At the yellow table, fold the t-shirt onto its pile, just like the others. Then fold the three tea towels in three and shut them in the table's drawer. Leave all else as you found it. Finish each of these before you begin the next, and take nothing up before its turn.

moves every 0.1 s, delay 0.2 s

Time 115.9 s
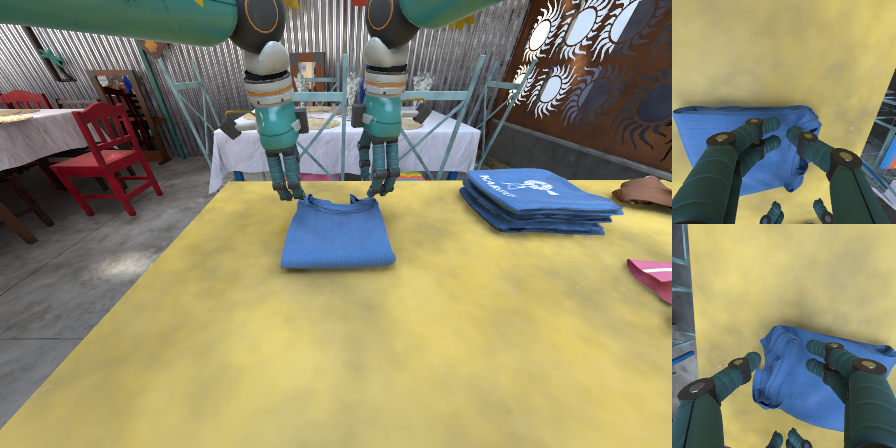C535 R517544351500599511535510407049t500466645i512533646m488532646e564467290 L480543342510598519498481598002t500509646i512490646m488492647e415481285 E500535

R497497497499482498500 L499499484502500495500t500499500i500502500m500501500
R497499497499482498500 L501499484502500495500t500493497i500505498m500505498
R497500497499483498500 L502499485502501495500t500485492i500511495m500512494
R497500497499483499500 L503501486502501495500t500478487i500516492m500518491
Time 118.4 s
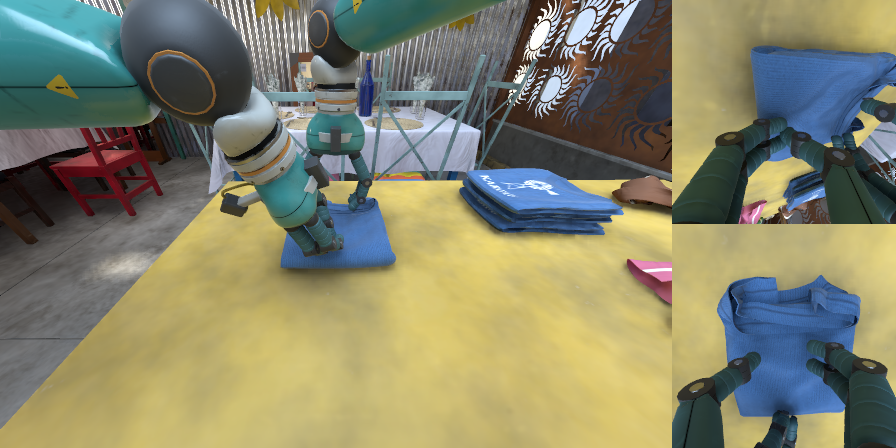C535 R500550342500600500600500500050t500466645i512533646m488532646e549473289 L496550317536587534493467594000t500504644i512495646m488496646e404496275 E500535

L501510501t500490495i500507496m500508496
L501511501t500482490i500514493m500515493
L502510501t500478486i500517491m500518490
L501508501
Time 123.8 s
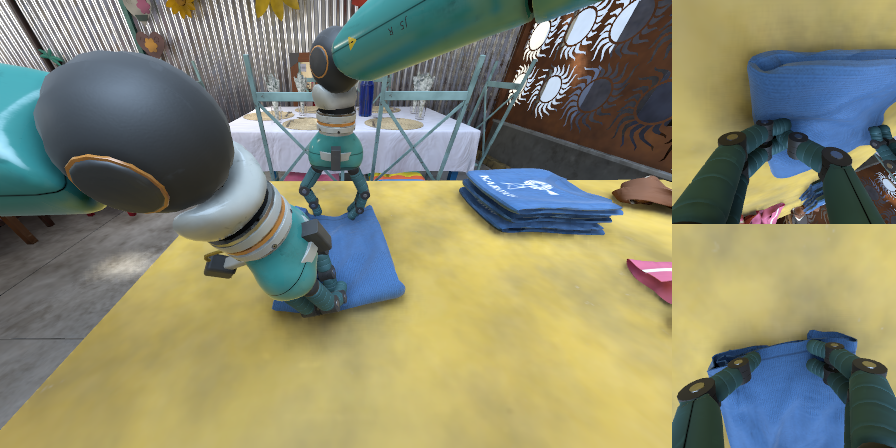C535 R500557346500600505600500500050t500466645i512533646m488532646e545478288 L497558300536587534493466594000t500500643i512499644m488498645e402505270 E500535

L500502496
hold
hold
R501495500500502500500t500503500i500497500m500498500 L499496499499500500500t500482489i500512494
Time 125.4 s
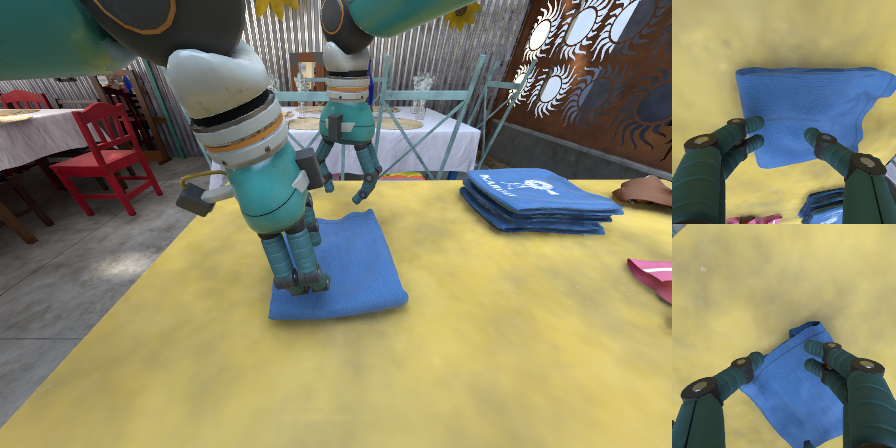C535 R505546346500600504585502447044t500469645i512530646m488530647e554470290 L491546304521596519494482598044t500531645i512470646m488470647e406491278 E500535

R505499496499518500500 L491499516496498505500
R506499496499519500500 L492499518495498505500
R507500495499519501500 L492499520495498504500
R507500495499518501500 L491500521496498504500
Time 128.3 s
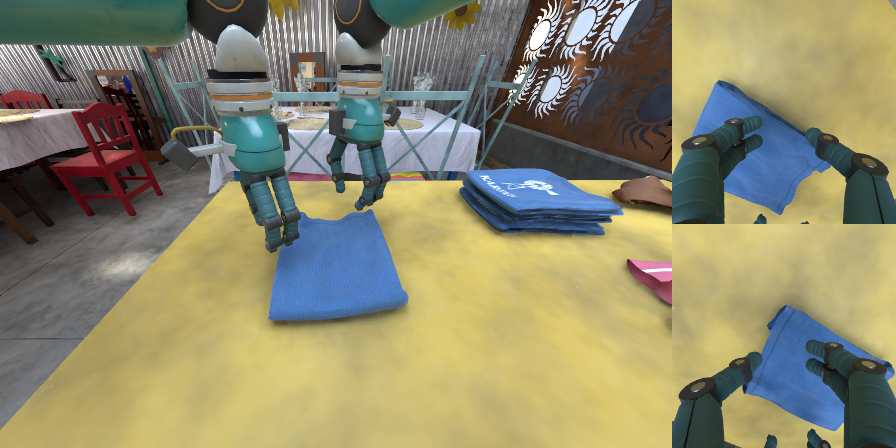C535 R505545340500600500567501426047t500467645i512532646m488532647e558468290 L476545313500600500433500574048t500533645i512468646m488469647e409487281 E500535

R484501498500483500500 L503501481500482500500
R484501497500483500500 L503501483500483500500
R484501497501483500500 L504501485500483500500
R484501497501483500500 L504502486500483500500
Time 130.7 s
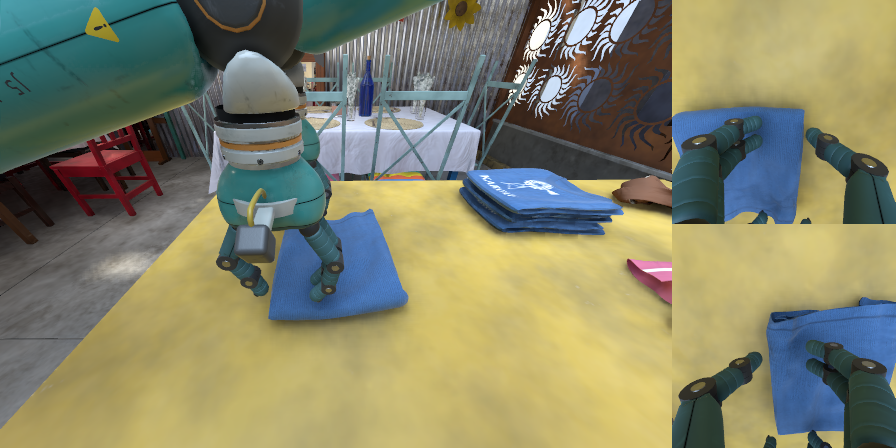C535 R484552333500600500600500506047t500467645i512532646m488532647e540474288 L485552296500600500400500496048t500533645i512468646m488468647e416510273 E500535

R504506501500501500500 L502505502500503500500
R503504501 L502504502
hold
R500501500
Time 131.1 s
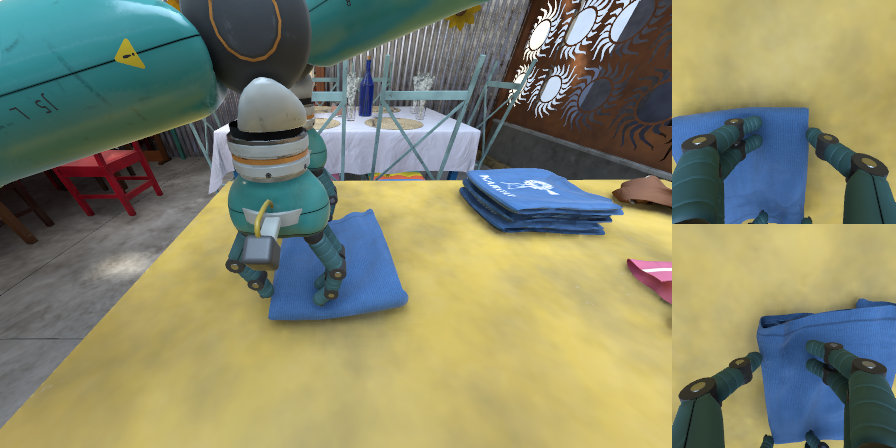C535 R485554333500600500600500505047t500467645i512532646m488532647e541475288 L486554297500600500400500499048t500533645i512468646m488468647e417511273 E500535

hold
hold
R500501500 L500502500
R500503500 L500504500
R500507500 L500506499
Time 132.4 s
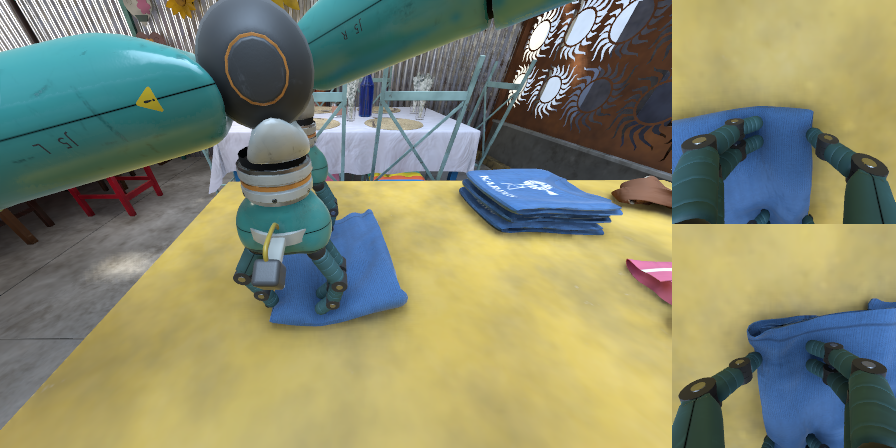C534 R485559333500600500600500505047t500467645i512531646m488532646e539479287 L486558297501600500400501500046t500533645i512469646m488470646e417513272 E500535

Ri500501501
Rt500504501i500497501m500497501 Lt500496500i500503501m500502501
Ri500496501m500496501 L499504500t500495500i500504501m500503501
R500503501t500505500i500495500 L499503500t500495500m500503501
Rt500506500i500494500m500496501 Lt500495500i500504500m500504501
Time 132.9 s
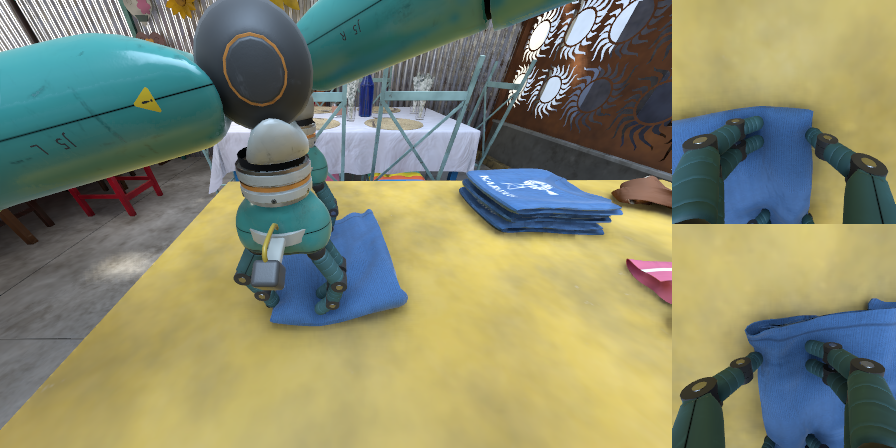C534 R486559333501600500600499505042t500470646i512529647m488530646e539479287 L487558297501600500400501500041t500529645i512471646m488471646e416513272 E500535

Rt500506500i500494500m500496501 Lt500495500i500505500
Rt500506500i500494500m500495501 Lt500495500m500504500
Rt500506500i500494500m500495500 Lt500495500i500505500m500505500
Rt500506500i500494500m500495500 Lt500495500
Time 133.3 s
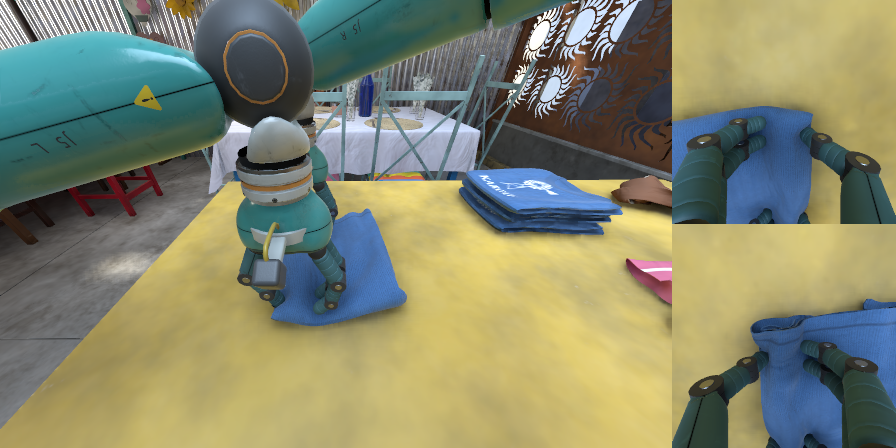C534 R486559334501600500600499505033t500476646i512525647m488528647e539479287 L487558297501600500400501500034t500525645i512474646m488473646e417513272 E500535

Rt500506500i500494500m500495500 Lt500495500i500505500m500504500
Rt500506499i500493499m500495500 Lt500495500m500504500
Rt500506499i500493499 Lt500495500
Rt500506499i500493499m500496500 Lt500494499i500504500m500504500
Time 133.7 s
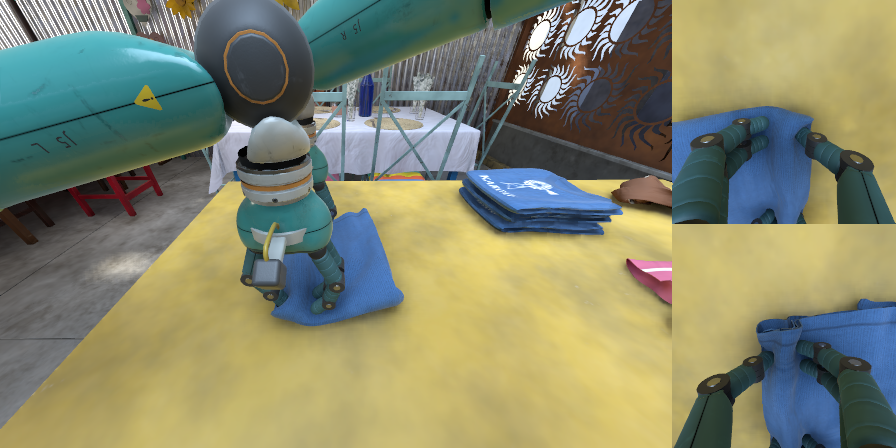C534 R486559334501600500600499505022t500482646i512519647m488524646e539479287 L487558297501600500400501500026t500520646i512477646m488476646e417513272 E500535

Rt500505500m500496501 Lt500494499i500504500
Rt500505500i500494500m500496500 Lt500494499i500504500m500504500
Rt500505500m500495500 Lt500495500i500505500
Rt500506500i500494500m500495500 Lt500495500m500499500
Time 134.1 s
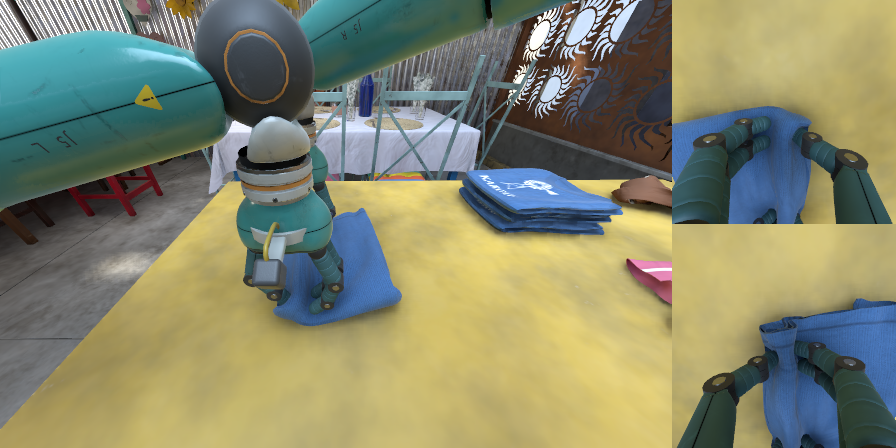C534 R486559334501600500600499505014t500487646i512515647m488522647e539479287 L487558297501600500400501500020t500515645i512478646m488478646e417512272 E500535

Rt500506499i500493499 Lt500495500i500505500
Rt500502499i500492499m500495500 Lt500494500i500505500
Rt500508497i500493497m500496499 Lt500494500i500501500
Rt500517492i500486494m500489496 Lt500494500m500499501
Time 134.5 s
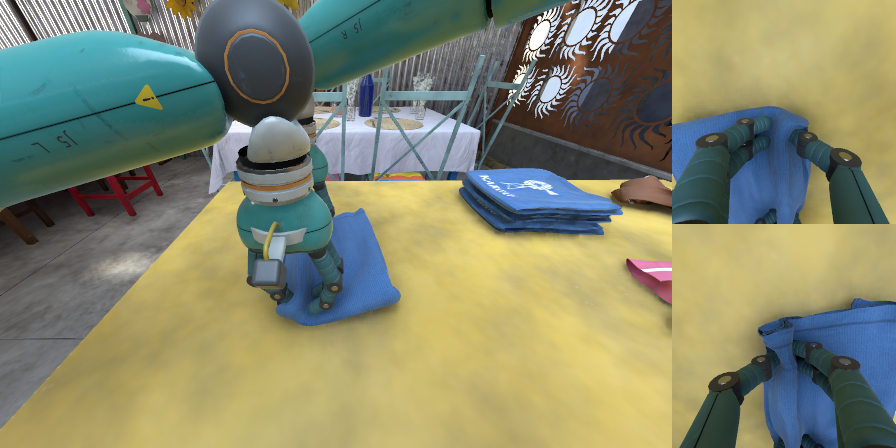C534 R486559334501600500600499505010t500489647i512512648m488520647e539479287 L487558297501600500400501500015t500510646i512479647m488478646e417512272 E500535

Rt500526486i500480490m500482493 Lt500493499
Rt500526485i500479490m500481493 Lt500494497i500505499m500502500
Ri500479490 Lt500485491i500513496m500511497
Rm500484494 Lt500478486i500520493m500518494
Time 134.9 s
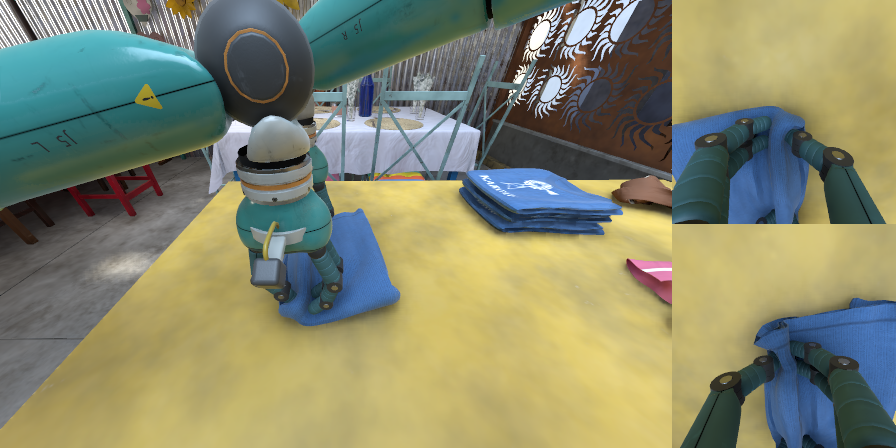C535 R486559334500600500600500505004t500492645i512511647m488516645e539479287 L486558297501600500400501500011t500505646i512478647m488477646e417512272 E500535

L498504500t500478486i500521492m500519493
Lt500480488m500517494
hold
Lt500481488
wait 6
R500500500 L499501500
R501497500 L499498500
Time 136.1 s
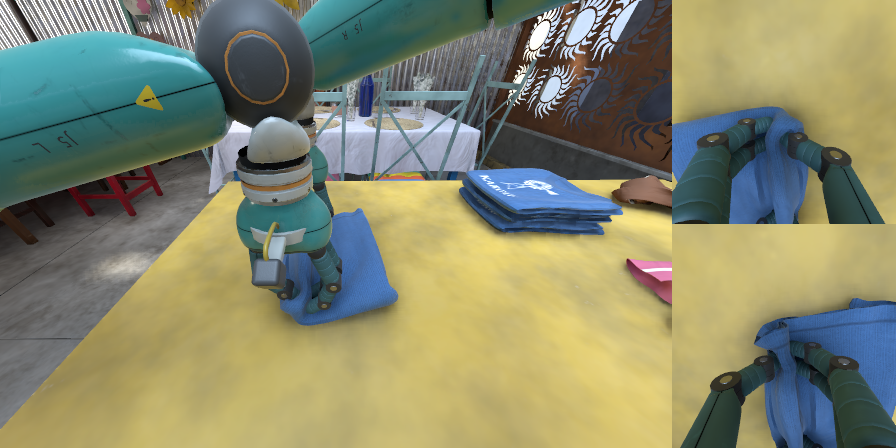C535 R486559333500600500600500506004t500492645i512511647m488516645e539479287 L486558297501600500400501500002t500500643i512481646m488481645e417512272 E500535

R501492500 L501493500i500519493
R502487500 L502488500
R503484500 L503484499
R503483500 L503484499
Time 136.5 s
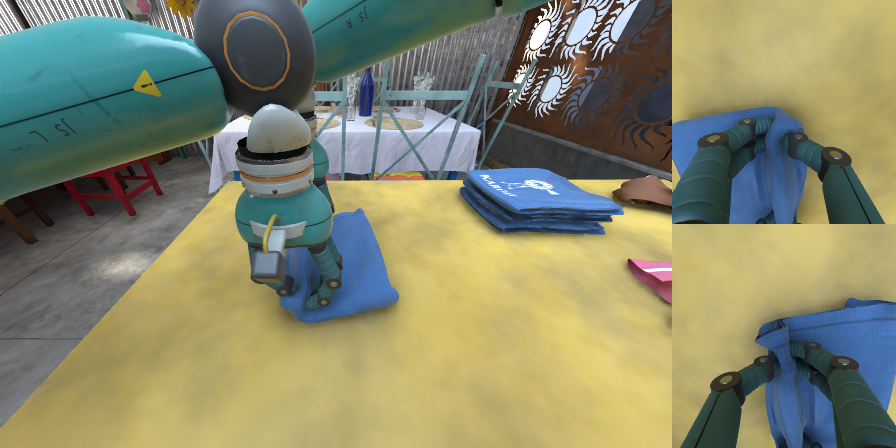C535 R486555333500600500600500505003t500493645i512511647m488515645e542476288 L487554297500600500400500500002t500500643i512482646m488481645e418511273 E500535

R503484500 L503485500
R502486500 L503486500
R502489500 L502490499
R502493500 L501494500
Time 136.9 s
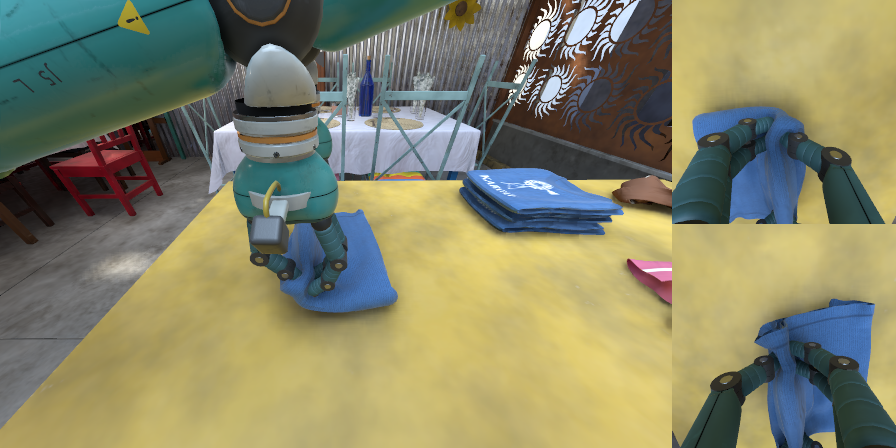C535 R487548333500600500600500505003t500493645i512511647m488515645e544472289 L488547297500600500400500500002t500500643i512482646m488481645e419508275 E500535

L500497500
R500500500
hold
hold
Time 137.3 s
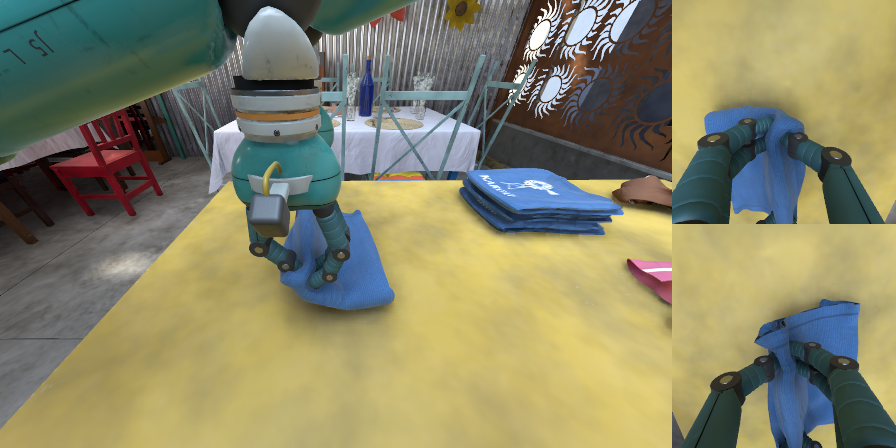C535 R488547333500600500600500505003t500493645i512511647m488515645e545470289 L488546297500600500400500500002t500500643i512482646m488481645e419508276 E500535

hold
hold
hold
L500501499
R500501500
hold
R500501500
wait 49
R501497500500501500500 L501497500500501500500
R503494500500502500500 L501494500500502500500e499491505
R505490501500503500500 L502490501500503500500e498486507
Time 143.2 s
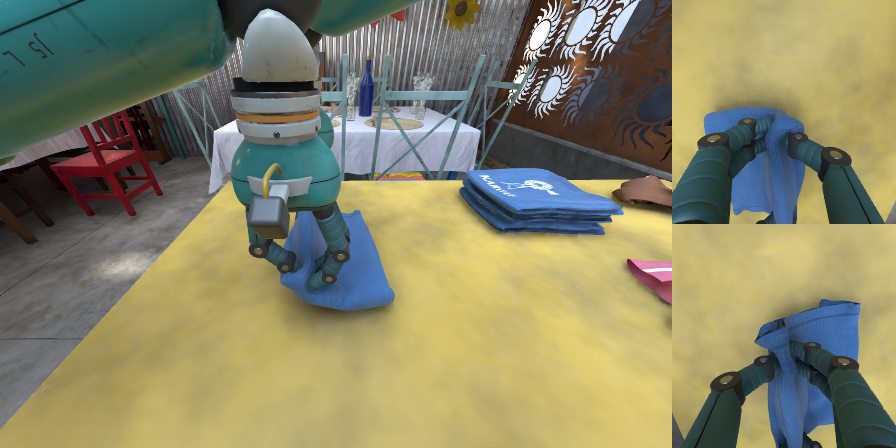C535 R488547333500600500600500505003t500493645i512511647m488515645e545470289 L488546297500600500400500500002t500500643i512482646m488481645e420508276 E500535

R507487502500505500500 L502488501500503500500e499484508
R508482501500506500500 L503484501500504500500e500480510
R509480501500507500500 L503482501500505500500e499475511
R510479502500507500500 L503480501500506500500e499472511
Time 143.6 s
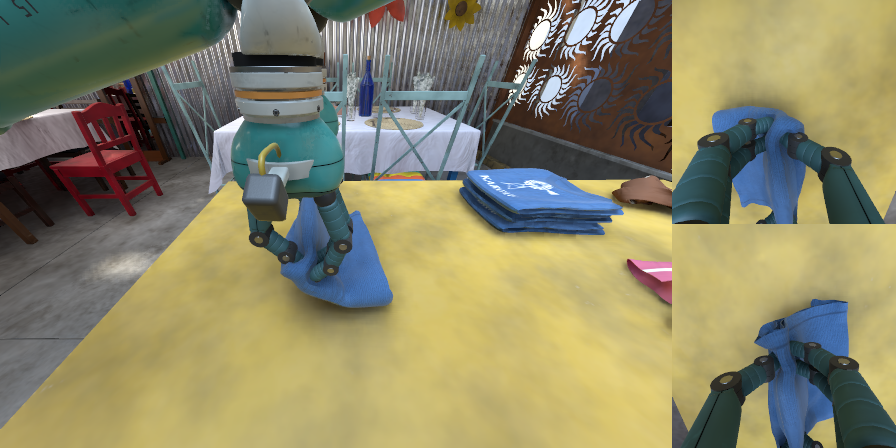C535 R491541334500600500600500498003t500493645i512511647m488515645e549467290 L489541297500600500400500505002t500500643i512482646m488481645e419500280 E500535

R511478502500507500500 L502479502500506500500e498471510
R511479501500508500500 L500479502499506500500e498471509
R511479501500509500500 L500479502499507500500e498472507
R511479502499509500500 L500479503500508500500e499477505
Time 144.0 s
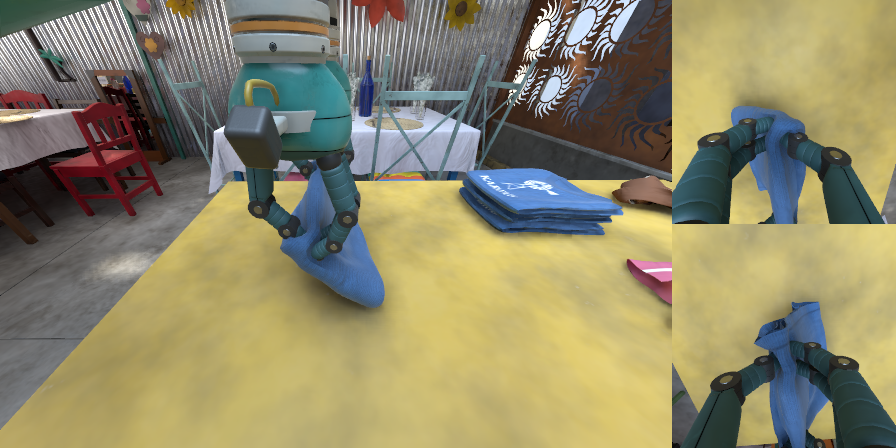C535 R495533334500600500599500488003t500493645i512511647m488515645e554461290 L490533298500600500401500513002t500500643i512482646m488481645e418488284 E500535

R511479502499509500500 L500479504500509500500e499477505
R511480501500509500500 L499480504500510500500e498475504
R511479501500510500500 L498479505500510500500e498477503
R511479501500510500500 L499479506500510500500e499477502
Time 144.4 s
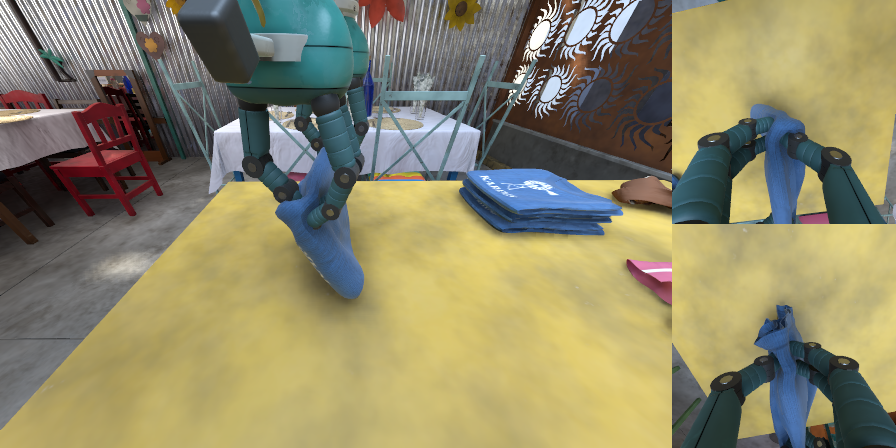C535 R499524335500600500597500475003t500493645i512511647m488515645e559456290 L490524299500600500403500525002t500500643i512482646m488481645e418477286 E500535

R511482501499511500500 L499482506500510500500e498477502
R510483501500511500500 L498483505500511500500e498480501
R509485500500511500500 L498485505499511500500
R508486499500511500500 L497486506500511500500
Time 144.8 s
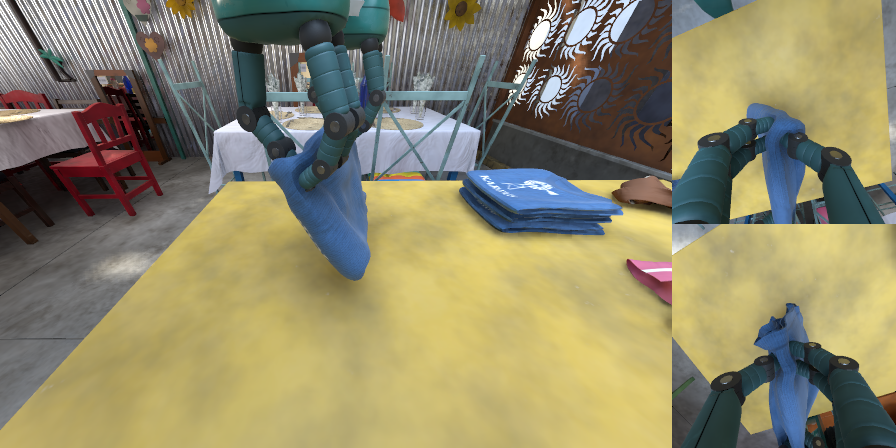C535 R504515335500600500592500460003t500493645i512511647m488515645e563451289 L490515301500600500408500540002t500500643i512482646m488481645e417468287 E500535

R508487498499511500500 L496487506500511500500
R508488498499510500500m500484494 L496488505500511500500e497487499
R508489498500510500500 L496489505500510500500e496482498
R506491498500509500500 L496491505500509500500e496486498
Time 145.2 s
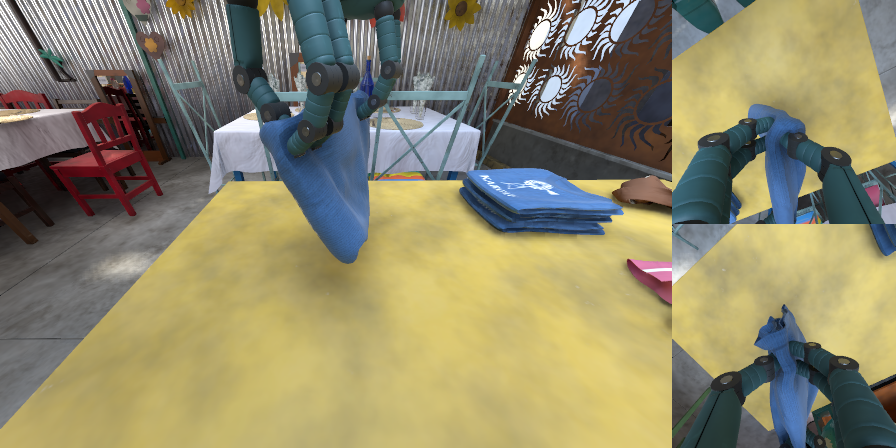C535 R508509334500600500583500444003t500493645i512511647m488515645e567447288 L488509304500600500417500556001t500500643i512482646m488481645e417463287 E500535

R504493498500508500500i500479490 L496493504500508500500
R503496499500506500500 L497496503500505500500
R502497499500504500500 L498497502500503500500
R501498499 L498498501500502500500
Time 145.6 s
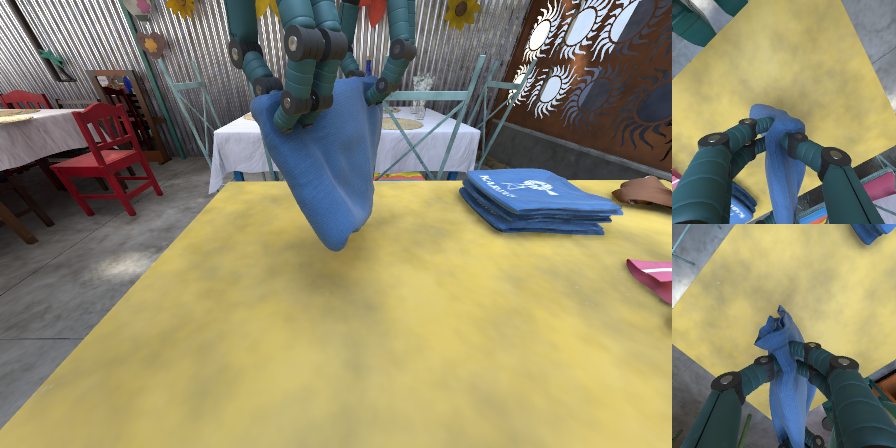C535 R510506334500600500576500435003t500493645i512511647m488515645e569445287 L486506306500600500424500565001t500500643i512482646m488481645e415460286 E500535

hold
L500500500
hold
hold
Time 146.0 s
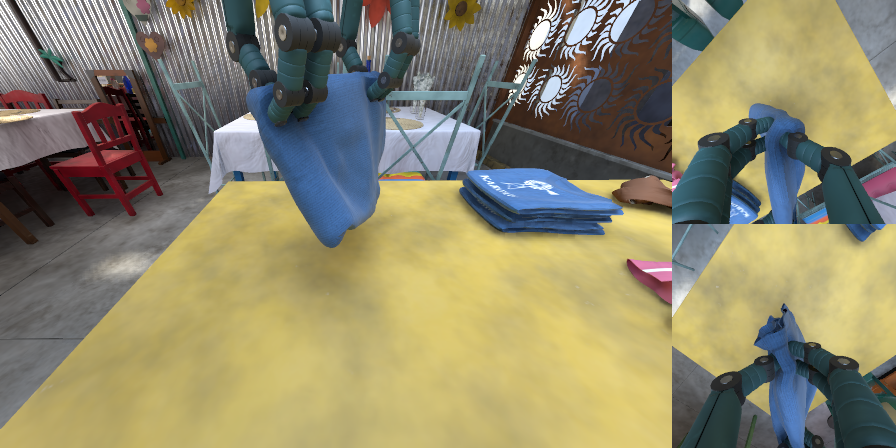C535 R510505333500600500575500433003t500493645i512511647m488515645e569444287 L486505306500600500425500567001t500500643i512482646m488481645e415459286 E500535

hold
hold
hold
hold
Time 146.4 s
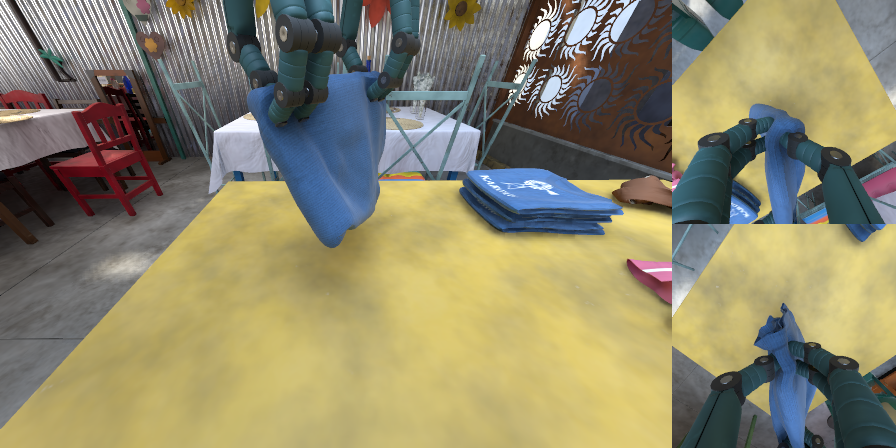C535 R510505333500600500575500434003t500493645i512511647m488515645e569445287 L486505306500600500425500567001t500500643i512482646m488481645e415459286 E500535

hold
hold
hold
hold
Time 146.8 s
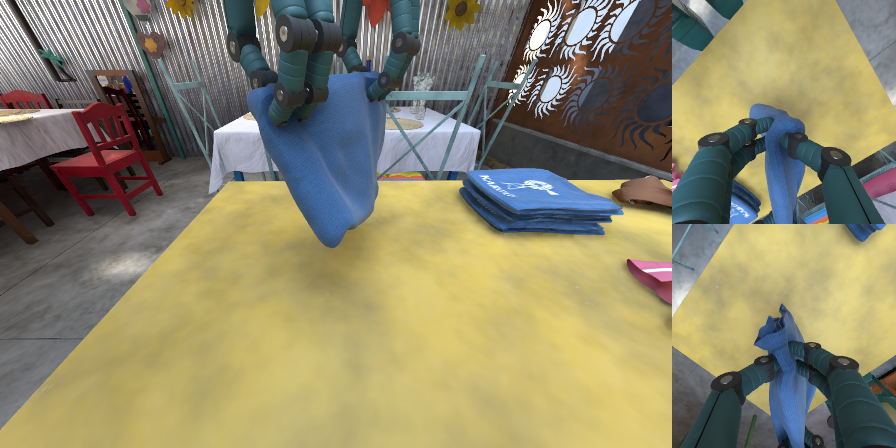C535 R510505333500600500575500434003t500493645i512511647m488515645e569445287 L486505306500600500425500567001t500500643i512482646m488481645e415459286 E500535

hold
R501498500500502500500 L499498501500502500500
R503497499500504500500 L498497502501504500500
R504494498501506500500 L497494504501506500500
R504493497501508500500 L497493505501508500500
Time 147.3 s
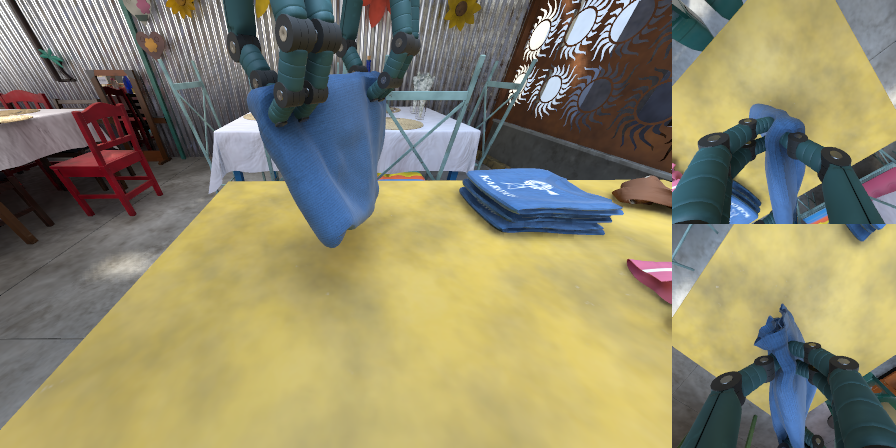C535 R511505333500600500573500432003t500493645i512511647m488515645e570444287 L486505306500600500427500568001t500500643i512482646m488481645e415459286 E500535

R505491497501510500500 L497491507501510501500
R506490497501512500500 L496490508502511501500
R506488497502513501500 L496489509502512500500
R505489496502513501500 L496489510502513500500
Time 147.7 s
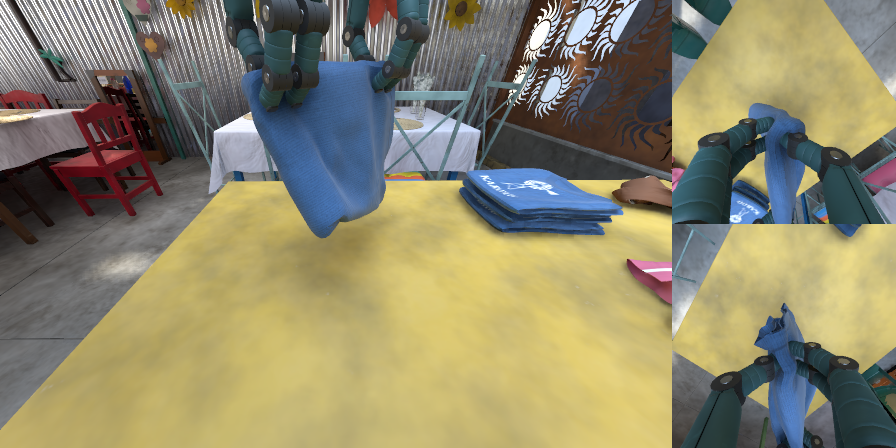C535 R513501332500600502562502422002t500493645i512511647m488515645e573441285 L484501309499600502438498578001t500500643i512483646m488481645e415457286 E500535

R505489497502512500500 L496489510502513501500e499488498
R505490498501512500500 L497490511502512501500e499483497
R504490498501513501500 L497490512502512500500e499487498
R504491498502513501500e505489495 L497491512502513500500
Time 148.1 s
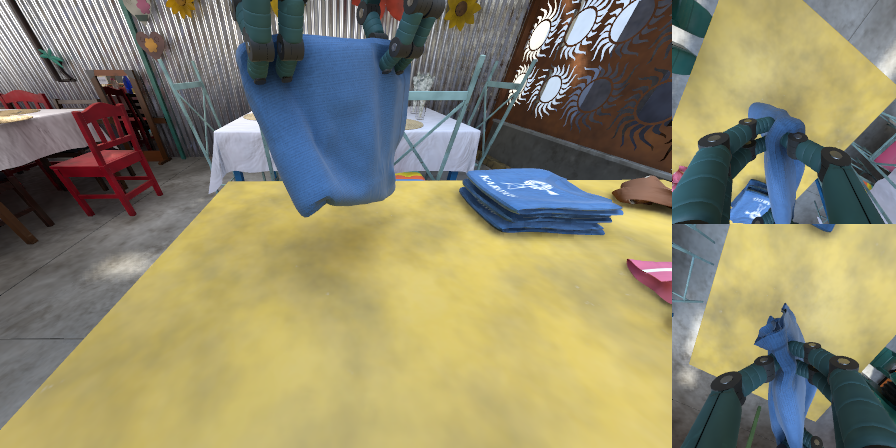C535 R515496331500600506547505412002t500493645i512511647m488514645e576438284 L483496314499600505454495588001t500500643i512483646m488482645e414452285 E500535

R503491498503512501500 L498491512503512501500
R502489499503512501500 L499490512504512502500
R503491499503512501500 L499491513504512502500
R503492499503512502500 L499492514503512501500
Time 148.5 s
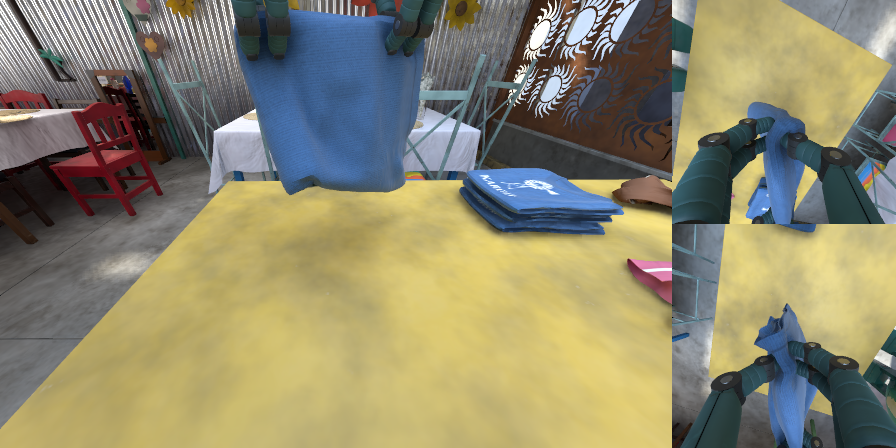C535 R516492330499600509531509405002t500493645i512511647m488514645e578433281 L482492319500600509469491595001t500500643i512483646m488482645e415449285 E500535

R502492499503512502500 L499492514503512501500
R502492499503512501500 L499492514504512501500
R501493499502511501500 L499493513503510501500
R501494499502509501500 L499495511502508501500
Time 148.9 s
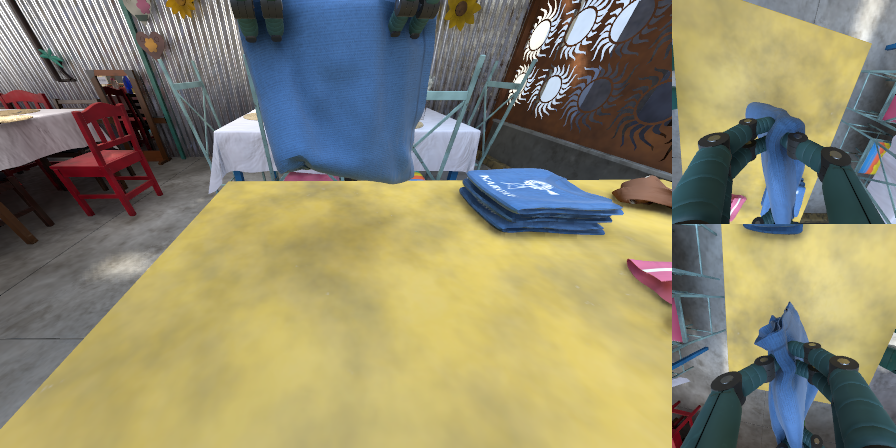C535 R518488330500599515511515402002t500493645i512510647m488514645e580430280 L481488326500599515489485598001t500500643i512483646m488482645e416448285 E500535

R501496500502506501500 L500496508502507501500
R500497500501504501500 L501497505502505501500
L501499503
R500499500500501500500 L500500501
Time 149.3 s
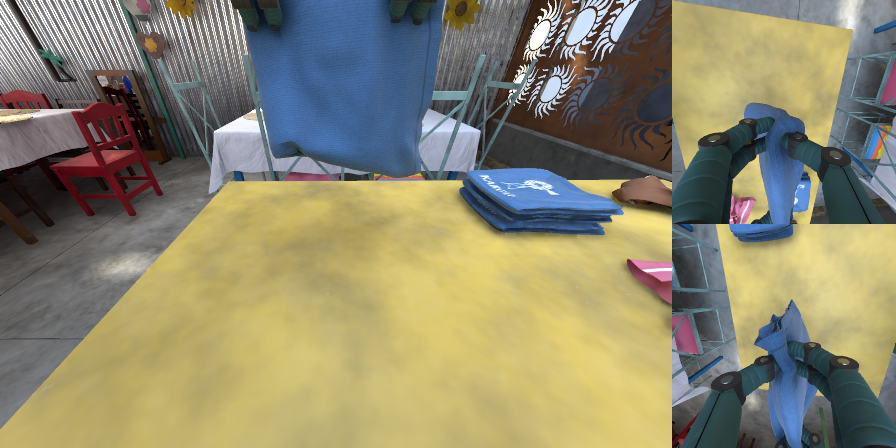C535 R518487330500599517501517401002t500493645i512510647m488514645e581429279 L481487329500599517499483599000t500500643i512483646m488482645e417447285 E500535

hold
R500500500
hold
hold
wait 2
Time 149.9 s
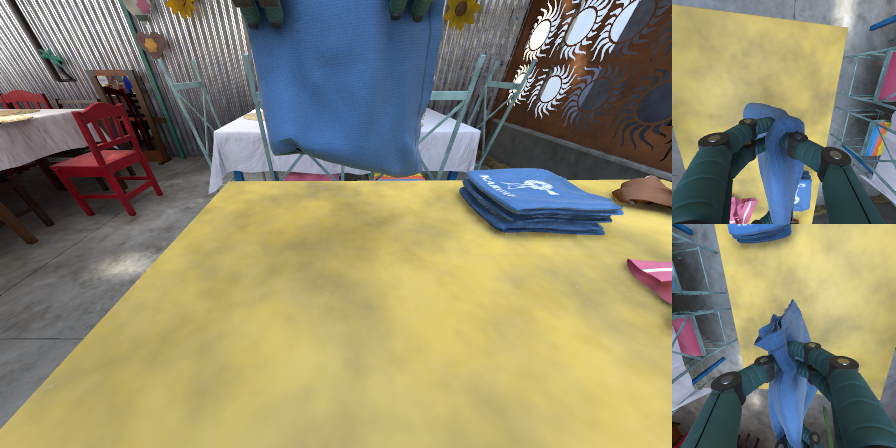C535 R518486330500599517500517401002t500493645i512510647m488514645e580429279 L481486330500598518499482598000t500500643i512483646m488482645e418447285 E500535

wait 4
B500498500
B500496500
B500492500
B500489500
B500486500
B500483500
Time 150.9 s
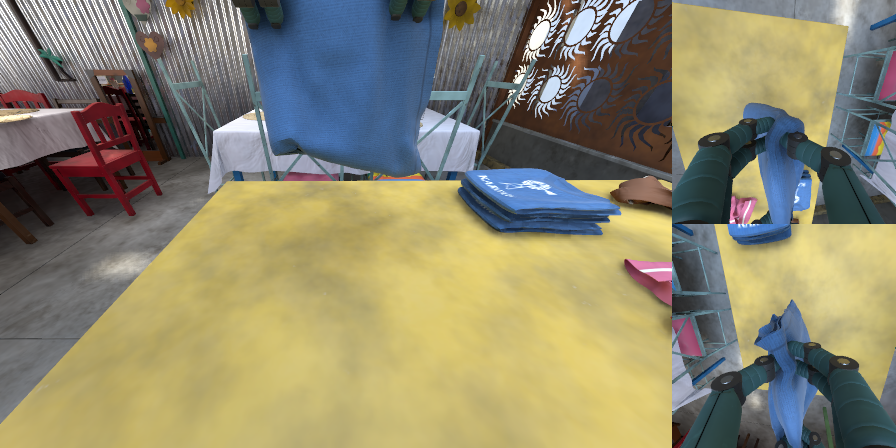C535 R518486330500599517500517401002t500493645i512510647m488514645e581429279 L481486330500598518499482598000t500500643i512483646m488482645e418447285 E500535

B499480500
B499477500
B500475500
B500473500
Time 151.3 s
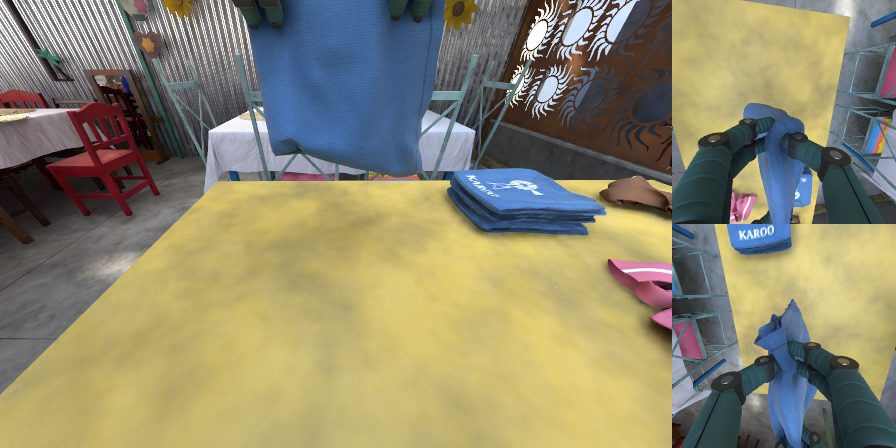C535 R518486330500599517500517401002t500493645i512510647m488514645e581429279 L481487330500598518499482598000t500500643i512483646m488482645e418447285 E500535

B500470500
B500468501
B500467501
B499465500
